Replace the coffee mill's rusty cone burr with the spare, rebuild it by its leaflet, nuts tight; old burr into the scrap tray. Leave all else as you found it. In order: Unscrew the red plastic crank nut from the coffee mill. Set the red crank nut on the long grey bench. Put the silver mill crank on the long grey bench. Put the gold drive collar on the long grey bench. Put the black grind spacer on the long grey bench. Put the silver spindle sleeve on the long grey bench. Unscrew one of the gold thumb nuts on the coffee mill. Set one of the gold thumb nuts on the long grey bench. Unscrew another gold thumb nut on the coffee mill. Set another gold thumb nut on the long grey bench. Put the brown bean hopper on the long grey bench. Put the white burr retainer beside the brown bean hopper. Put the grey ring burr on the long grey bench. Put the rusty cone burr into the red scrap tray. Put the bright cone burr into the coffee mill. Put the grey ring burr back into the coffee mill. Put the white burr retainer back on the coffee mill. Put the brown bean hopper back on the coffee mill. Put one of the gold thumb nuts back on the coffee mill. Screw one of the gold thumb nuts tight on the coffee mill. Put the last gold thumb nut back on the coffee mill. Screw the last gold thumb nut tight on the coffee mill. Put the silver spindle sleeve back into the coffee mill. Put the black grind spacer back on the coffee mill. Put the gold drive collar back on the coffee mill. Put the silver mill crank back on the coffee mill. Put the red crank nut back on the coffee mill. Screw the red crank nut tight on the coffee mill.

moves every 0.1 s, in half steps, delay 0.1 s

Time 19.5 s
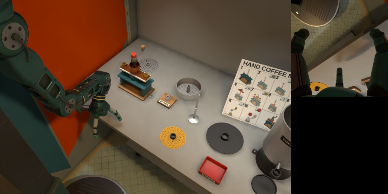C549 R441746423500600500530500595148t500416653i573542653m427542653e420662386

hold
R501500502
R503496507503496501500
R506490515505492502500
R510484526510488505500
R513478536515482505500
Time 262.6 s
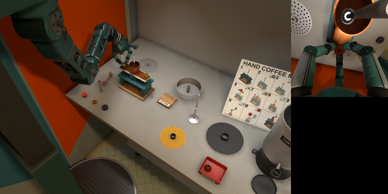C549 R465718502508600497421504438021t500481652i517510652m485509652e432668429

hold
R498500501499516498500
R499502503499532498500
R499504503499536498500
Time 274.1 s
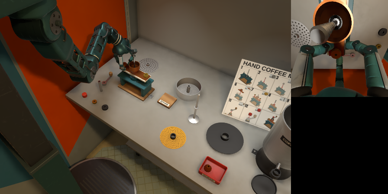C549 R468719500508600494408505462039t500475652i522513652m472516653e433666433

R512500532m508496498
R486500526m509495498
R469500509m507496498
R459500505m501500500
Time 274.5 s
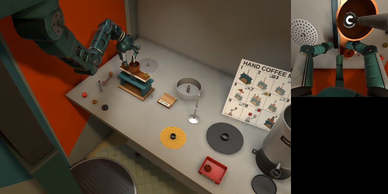C549 R470719505509599494408506462035t500474653i524514653m479512652e434663438

R452500516i497498499m498501500
R459500511i493496498
R465500492i492495498
R483500472
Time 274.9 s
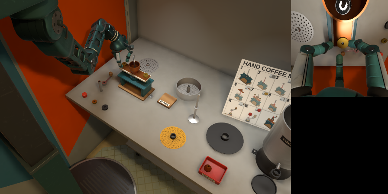C549 R461719506509599494408506462035t500474653i523514653m478513652e430664436

R509500467i499500500
R518500463
R513502450i501501500
R512502453t500507498
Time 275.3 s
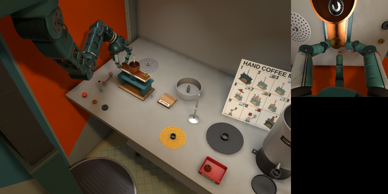C549 R462719500509600495408506462039t500467654i521512652m478513652e430667430

R525502469t500510497
R532500499t500507497
R524502525t500501500
R522500537t500498501
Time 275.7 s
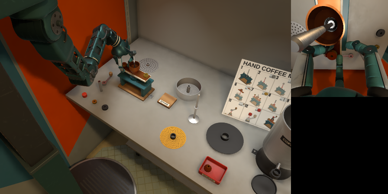C549 R467719495508599494408505462033t500477651i522513652m477513652e432667429

R536498538m501500501
R537500537
R518504536m508496499
R488500526m508495498
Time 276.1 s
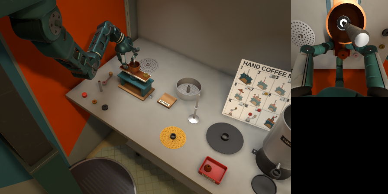C549 R471719503508600494408505462038t500474652i522513652m473516654e435664437

R467500508m506496498
R456498504m501500499
R449500513m498501500
R456498512
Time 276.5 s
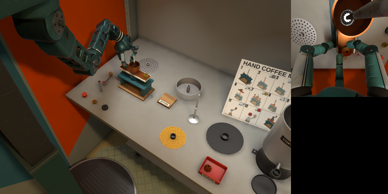C549 R466719505508599494408505462038t500474652i528516654m480512652e432663438

R464498494i493496498
R482502475i495497498
R509502467i499499500
R519500461
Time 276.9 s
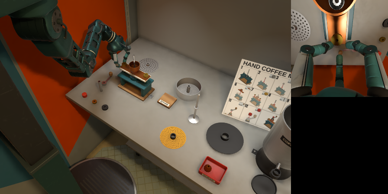C549 R460719504509600495408506462035t500474653i521512652m478513652e430666433

R518502446
R513504461t500506498
R517500506t500510497
R518498532498484501500t500508498
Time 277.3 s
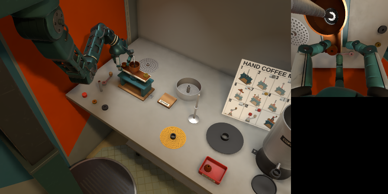C549 R464719497508599494408506462037t500472653i522513653m478513652e431667431

R509500524494452502500
R502502510493430505500t500500501
R500500500493422505500t500498501
R500498496497440503500t500497500
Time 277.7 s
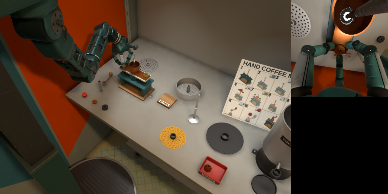C549 R465719502508599493429501430033t500476652i522513653m478513652e433668429

R501498497501472502500t500498500
hold
R501502502
R500502500500500500500
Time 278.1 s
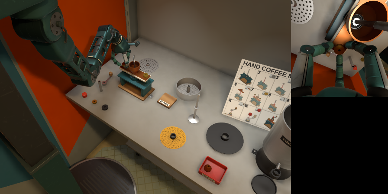C549 R466719502509599494444500417035t500474652i522513653m478513652e433668427

hold
hold
hold
hold
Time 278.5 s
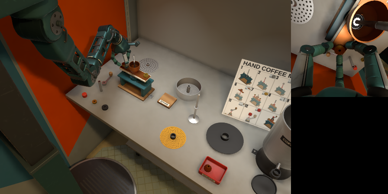C549 R466719501509599494444500417035t500474652i522513653m478513652e433668427

hold
R499500498
R499500498
hold
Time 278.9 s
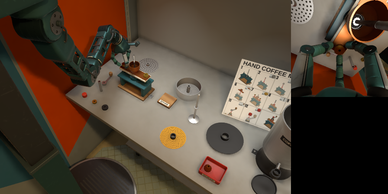C549 R465719501509599494444500417035t500474652i522513653m478513652e433668427

hold
Rt500503500i497498500m502499500
Rt500505500i495497500m504498500
Rt500505500
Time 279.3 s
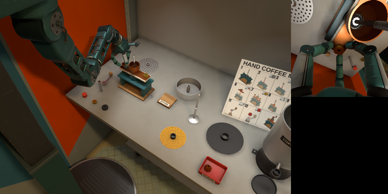C549 R465719501509599494444500417032t500476652i521512653m479512652e433668427

Rt500505500i495497500m504498500
Rt500500499i495497500m504498500
Rt500499499i500500499m504498500
Rt500503499i497498498m501499499
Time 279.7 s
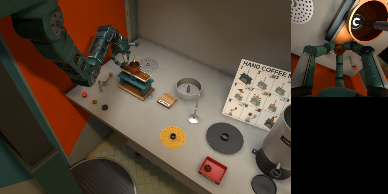C549 R465719501509599494444500417025t500478652i517510653m483510653e433668427

Rt500518493i480489489m517490490
Rt500528485i468481477m529483478
Rt500528484i467480475m531482477
R500498500500504500500
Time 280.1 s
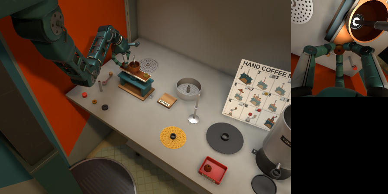C549 R465719501509599494444500417020t500480652i515509652m485509651e433668427

R500498500502522499500m529483478
R501498502503540497500t500528484i469482476
R501498502503550497500
R500498500503552497500t500530481i466479471m533480473
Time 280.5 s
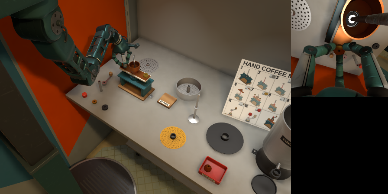C549 R466719501508599494425502434020t500481652i515509652m484509651e432668429

R500498500505552496500t500533479i462477466m536478469
R500498500505552496500t500536475i459476461m539477464
R500498500505554496500i460476461m539477464
R502498499503554497500i460476461m539477464
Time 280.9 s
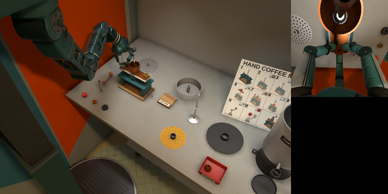C549 R466719501508599494405506468019t500481652i515508652m485509651e432665434

R502498499503552497500m539477464
R500498500505552496500
R501498497505554496500
R502498499503550497500
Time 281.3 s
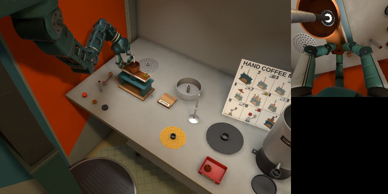C549 R466720501508600494401508507019t500481651i514508651m484509651e432662441

R502498499501532497500
hold
Ri460476463m539476464
hold
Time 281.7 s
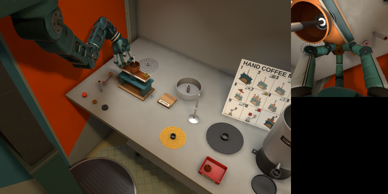C549 R466720501508599494402509519019t500481651i514508651m484509651e432660443

Rt500528483i468481474m532481475
Rt500510496i488492494m512492494
Rt500499500i500500501m500500501
Rt500499500i501500500m499500500
Rt500498499i501500499m499500499
R500500500t500498500i501501499m500500499
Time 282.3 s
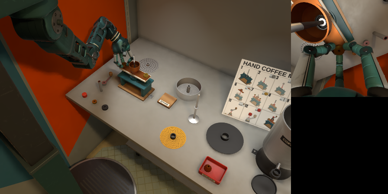C549 R466719501508599494403509520024t500479652i516510653m482511652e433660443

Rt500495500i506503499m497502499
Rt500491501i511506500m491505500
hold
Ri505503501m495503501
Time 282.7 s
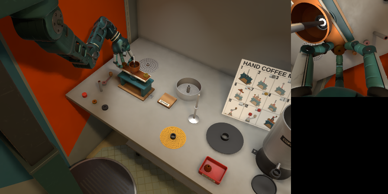C549 R466719501508599494403510520039t500472652i524514652m476514652e433660443

Rt500498500
hold
R500500500500498500500
R500492500498484501500
R499482498498470501500
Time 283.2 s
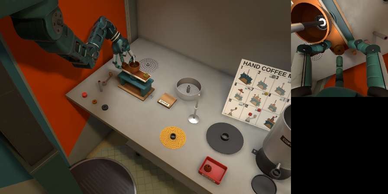C549 R466719501508599494402509518046t500469652i527516652m473516652e432660443

R500478500498466501500
R499478498497464503500
R497480499497464503500
R496484495496464501500
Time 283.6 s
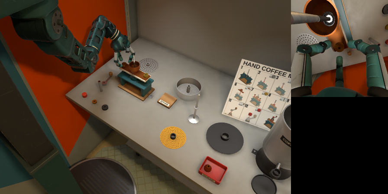C549 R465714501508599494401508492046t500469652i527515652m473516652e432663438

R488482485499466503500
R477484472500468504500
R455492453502472506500
R434502437503476507500
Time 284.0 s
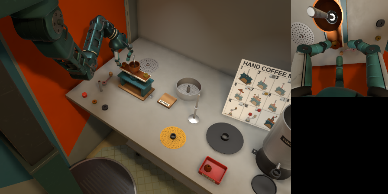C549 R462711497508600495406506467046t500469652i527515652m473516652e429668428

R419512443503478507500
R410520459505480507500
R407530479503480507500
R411540497503480507500
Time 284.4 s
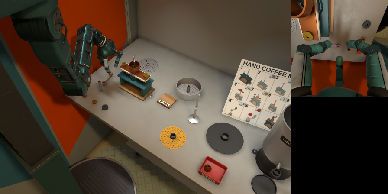C549 R443714486504600499412503452046t500469652i527515652m473516652e424673413

R433558504502486506500
R458572503501492504500
R481568501
R494556500
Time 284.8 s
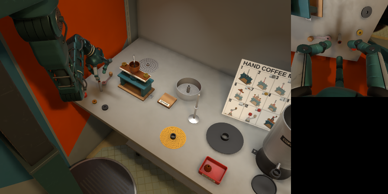C549 R430727486501600500417501444046t500469652i527515652m473516652e423673410

R500532500
hold
hold
hold
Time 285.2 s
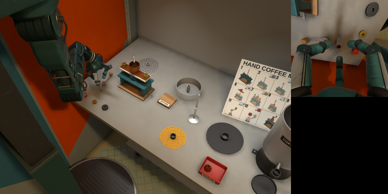C549 R430733486500600501417501444046t500469652i527515652m473516652e423673410

hold
hold
R501500502
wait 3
R499512503t500505500i496498500m504498500
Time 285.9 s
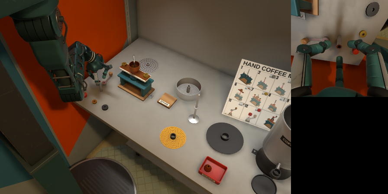C549 R430733486500600501417501444046t500469652i527515652m473516652e423673410

R499524503t500510497i488493496m512493496
R501526502t500501500i498499500m501499500
R501518502t500504499i495497498m505497498
R500510500t500515494i483490491m517490491
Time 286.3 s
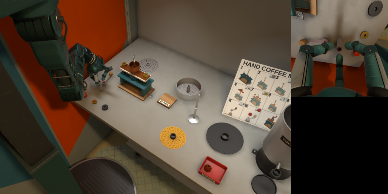C549 R430737487500600500417500444033t500474651i521512651m479512651e423673411

Rt500502500i497498500m503499500
Rt500494503i507504504m493504504
Rt500489504i513507506m487507506
Rt500495502i507504503m493504503
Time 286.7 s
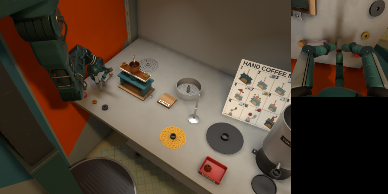C549 R430738487500600501417501444028t500476652i518511651m481511651e423673411

Rt500499500i503502500
hold
hold
Rt500505500i496498500m505497499
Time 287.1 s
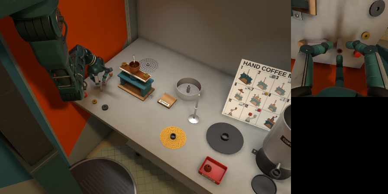C549 R430738487500600501417501444036t500474652i523513652m477513653e423673411

hold
Rt500505500i496498500m505497499
Rt500505500i496498500m504498500
Rt500505500i496498500m504498500
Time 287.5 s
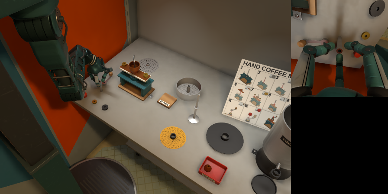C549 R430738487500600501417501444025t500480652i519511652m482510652e423673411

Rt500505500i496498500m504498500
Rt500505500i496498500m504498500
Rt500505500i496498500m504498500
Rt500505500i496497500m504498500
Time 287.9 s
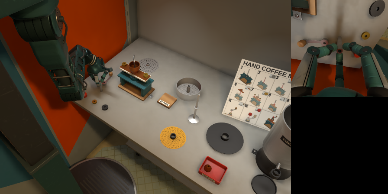C549 R430738487500600501417501444014t500487652i514508653m487508652e423673411

Rt500503500i495497500m504498500
Rt500502499i496498498m503498498
Rt500505496i492496495m507496495
Rt500509495i489494493m511494493
hold
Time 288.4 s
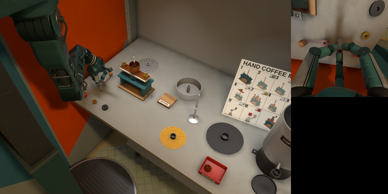C549 R430738487500600501417501444010t500488652i513507652m488507652e423673411

R500482500
R502446499
R508418499
R517404500
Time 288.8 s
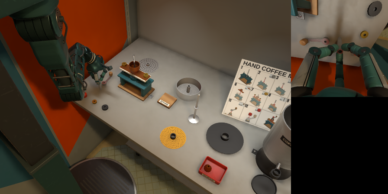C549 R430730487500600501417501444010t500488652i512507652m488507652e423673410

R529398502
R537402503
R546406504
R552406502
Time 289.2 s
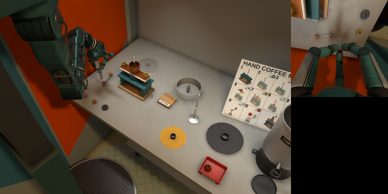C549 R437709487500600501417501444010t500488652i512507652m488507652e424672415

R555408503
R555410503
R557412504
R563416504
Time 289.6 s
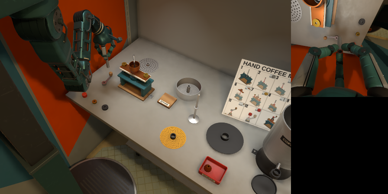C549 R449688488500600501417501444010t500488652i512507652m488507652e429669426

R574426502
R585438504
R589454505
R587472504
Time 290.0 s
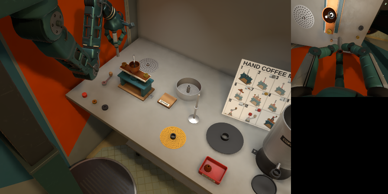C549 R466673489500600501417500444010t500488652i512507652m488507652e439663436

R574492502
R548514503
R524522502
R506514500
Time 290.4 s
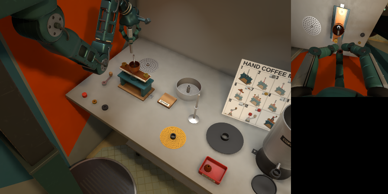C549 R480673490500600500417500444010t500488652i512507652m488507652e444662437

hold
R500500500
hold
R503500501
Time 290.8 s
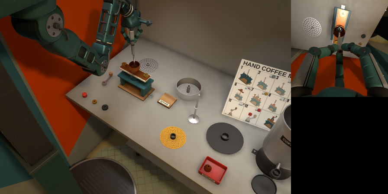C549 R480674490500600501417501444010t500488652i512507652m488507652e444662436

R503502503
R501504504497500499500
R501506502
R501508502
